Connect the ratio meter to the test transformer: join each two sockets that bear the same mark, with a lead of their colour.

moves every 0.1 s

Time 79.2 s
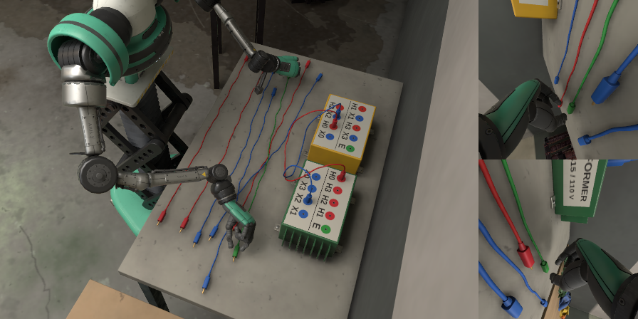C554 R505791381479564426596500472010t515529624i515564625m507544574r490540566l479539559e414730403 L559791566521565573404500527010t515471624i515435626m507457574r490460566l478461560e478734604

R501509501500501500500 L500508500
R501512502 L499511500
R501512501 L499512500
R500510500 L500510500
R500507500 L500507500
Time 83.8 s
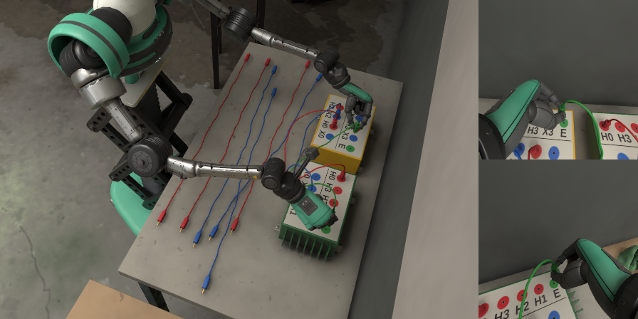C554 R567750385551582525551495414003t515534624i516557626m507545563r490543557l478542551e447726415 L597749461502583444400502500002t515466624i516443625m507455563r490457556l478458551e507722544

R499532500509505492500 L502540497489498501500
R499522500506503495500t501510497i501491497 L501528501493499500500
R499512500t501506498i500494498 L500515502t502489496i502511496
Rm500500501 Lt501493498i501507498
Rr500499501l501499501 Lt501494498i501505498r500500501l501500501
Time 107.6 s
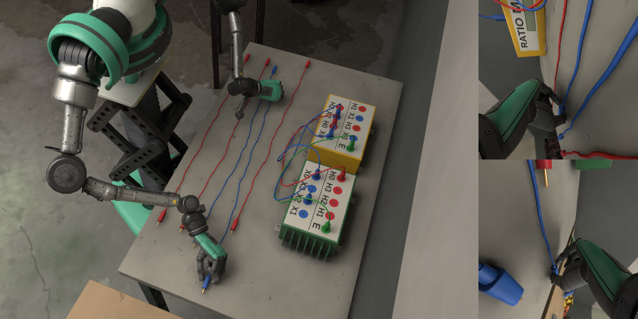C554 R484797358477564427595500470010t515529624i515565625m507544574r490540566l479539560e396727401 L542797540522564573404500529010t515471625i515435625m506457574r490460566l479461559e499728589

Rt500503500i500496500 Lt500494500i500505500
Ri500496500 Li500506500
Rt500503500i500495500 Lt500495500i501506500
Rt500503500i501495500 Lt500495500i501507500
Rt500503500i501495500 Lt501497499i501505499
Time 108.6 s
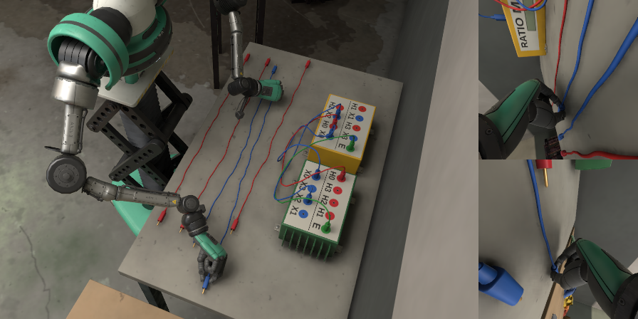C554 R484797358477564427595500470002t515533624i516557625m507544571r490540564l479540557e396727401 L542797541522564573404500529001t515464624i516441626m506456571r490460563l479461556e499727589

R502492503501501498500i502487496m500500497r500500497 L499495498499500501500t501494498i501507498m500500497r500500497l500500498
R504484506502503496500t502513496m500500497l501501498 L499489496497499501500t500494498m500500497r500500497l500500498
R507475510503506493500i502486495m500500497r500500497l500500498 L501480492494498500500m500500497l500500498
R510469513505509490500 L502473489491498500500m500500497r499499498e505489506
R513467514506511487500m500500497r500501497l500500498 L505467485488498501500t501493498l500499499
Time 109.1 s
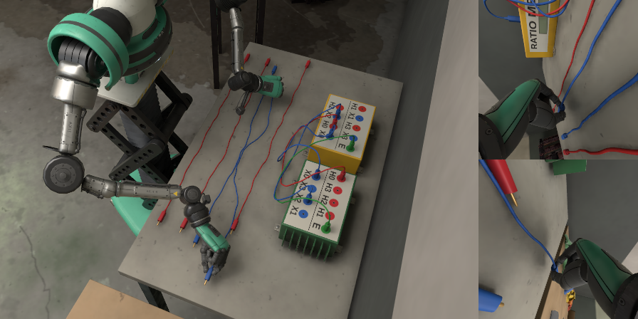C554 R486790362478569431593494464002t515534624i516557625m507544567r490540561l479540555e395725401 L542791538521569569404501527002t515465624i516441626m507456566r491460559l479460553e500725591

R516467515506512486500 L509465483486497501500
R518469517506512486500m500500497r500501498l500501498e509507502 L512466481486497502500
R520469518506511486500 L515467480486497501500r500498499
R522471518506511486500m500501498r500501498l500501498 L517469479485497501500
R523472518506511486500 L519470479485497501500
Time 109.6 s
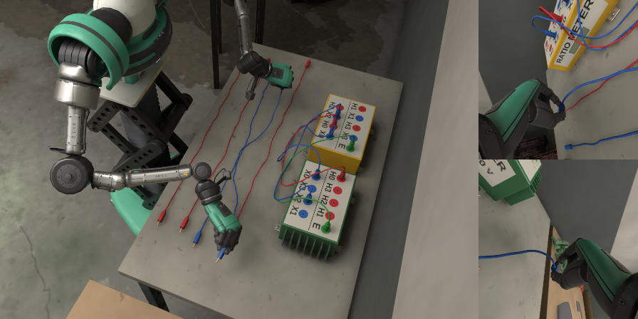C554 R496774371484581443580477445002t515534624i516557625m507544564r490541558l478541552e400729403 L547774528516585551403505522002t515465624i516441626m507456565r490458558l478459553e503720593

R523474519506511486500 L520472479485497501500
R524475519506511486500r500502499l500501500 L521473478485497501500e508492493
R525476519506512486500 L523475478486497501500
R526477519507512486500 L524476478486497501500
R526479520507511487500 L524478478485497501500
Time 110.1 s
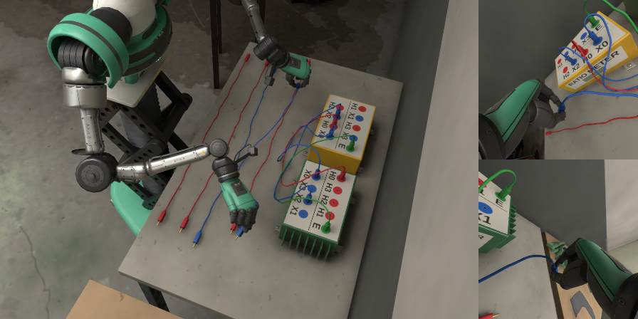C554 R510759382497590457556466425003t515534624i516557625m507545563r490543556l478542551e413737410 L559759514512596525401508514002t515465624i516441626m507456565r490458558l479459553e507717589

R526479520506511487500 L525478477485497501500
R527480521505511486500 L526480477485497501500
R527482521506511486500 L526481477485497501500
R528483521506511486500e532501518 L526482476485497501500t501492498i501508498m500499500
R528483521506511486500 L526483476485497500500t501490497i501509497m500499499r500500499l500499499
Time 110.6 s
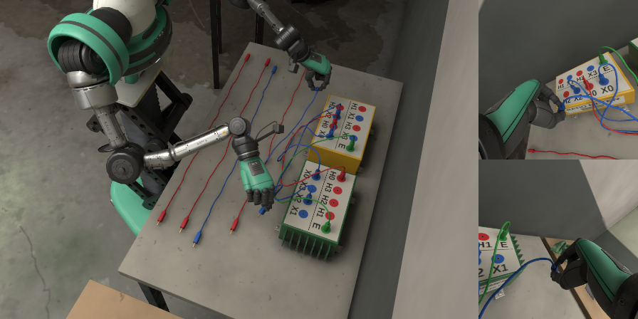C554 R525749393513593467531464412003t515534624i516557625m507545563r490543556l478542551e430741420 L573749500508600499401508506002t515465624i516441626m507456565r490458558l479459553e510716581

R528484522506511486500 L526485476485497500500t502489496i502511496m500499498e507496483
R528487523506511486500 L526487475485497501500t502488496i502512496r500499499l500499499
R529488523506511486500 L527487475485497501500t502486495i502513495r500499499l500500499
R529489522506512486500 L528490474486497500500i502514495
R529491523506512485500 L528493474486497500500
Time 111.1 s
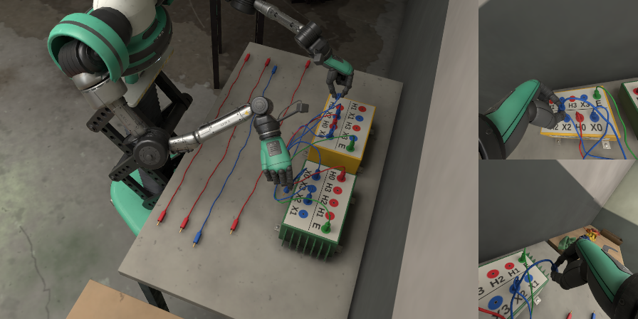C554 R541742405530591473503471404003t515534624i516557625m507545563r490543556l478542551e447739432 L587742486507596473400507499001t515465624i516441625m507455563r490457556l478458551e513715570

R529495524506511485500 L527497473485497501500
R529500524506511486500 L526503474485497501500
R529506523506511486500 L525512476485497500500
R525516521507511486500e515491517 L520524481485496500500
R519526517507511486500e509494507 L513533487485496500500
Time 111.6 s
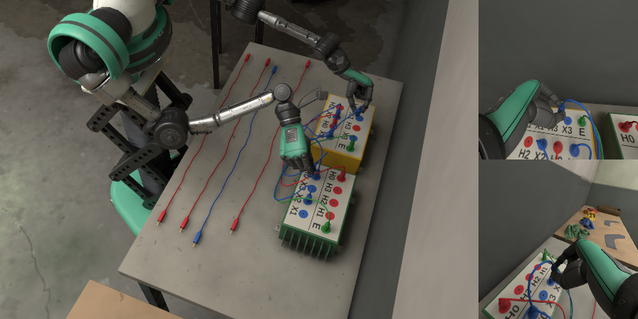C554 R556743416546585474479483404003t515534624i516557625m507545563r490543556l478542551e459734445 L599744473506587451400503494001t515465624i516441625m507455563r490457556l478458551e513716557

R510533510506510486500e502498499 L506536494487497500500
R504534505505509487500e497502500 L502533499489498500500
R500529501504507490500e496504502 L499525501493498500500
R499523501503505494500e497503500 L499518501496499500500t501490497i501509497
R499512500502502497500 L499509500t501494498i500506498
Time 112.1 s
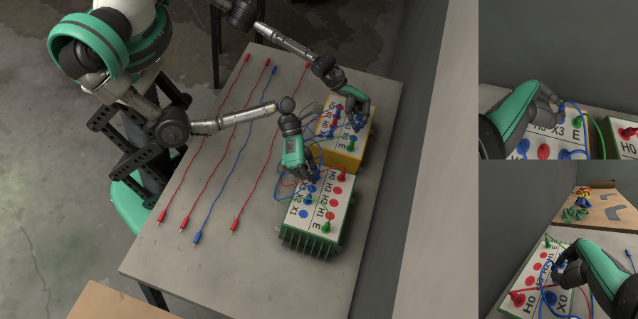C554 R561760420559576473461498408003t515534624i516557625m507545563r490543556l478542551e458734445 L602760470508576435401501489001t515465624i516441625m507455563r490457556l478458551e509722555

Lm500500501r500500501l501500501
hold
Lr500501501
L500499501
hold
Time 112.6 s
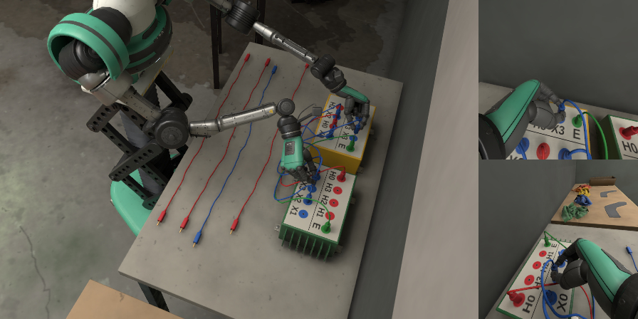C554 R560761420560576474460499408003t515534624i516557625m507545563r490543556l478542551e458734445 L602761470508576435401501489002t515465624i516441625m507455564r490458557l479458552e509722555

R500501500 L500501500
R499504500 L499504498
R499507501 L499506498
R499508500 L499507499m500501501l500501501
R500508500 L499508500
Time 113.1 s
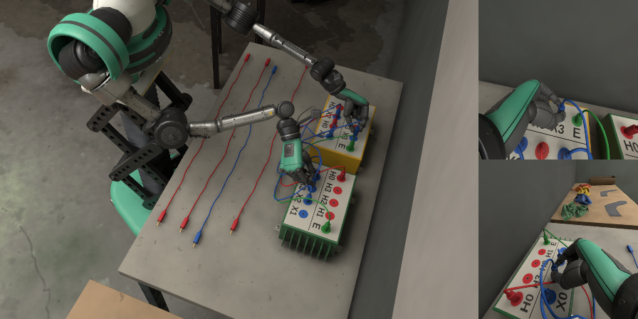C554 R560764420560576474460499408003t515534624i516557625m507545563r490543556l478542551e457735445 L602764470508576435401501489002t515465624i516441625m507456564r490458558l478459552e509723554

R500507500 L499507500
R500506501 L500506500
R499505500 L500505500
R499504500 L500504500
Lt500493498i501507498
